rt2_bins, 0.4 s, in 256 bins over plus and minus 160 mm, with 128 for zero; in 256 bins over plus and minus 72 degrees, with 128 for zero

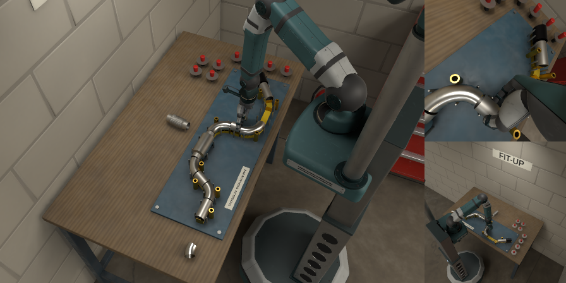R 422 -52 914, -11 59 -80, 14 -79 -60, 18, tips 14 23 124, 15 68 125, 7 45 63. Base. Camera -69 853 2162, 34 -49 -80, -82 -57 0

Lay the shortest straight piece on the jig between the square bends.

0 128 128 121 128 128 128 246 128 128 128 128 128 128 128 128 128 128 128 128
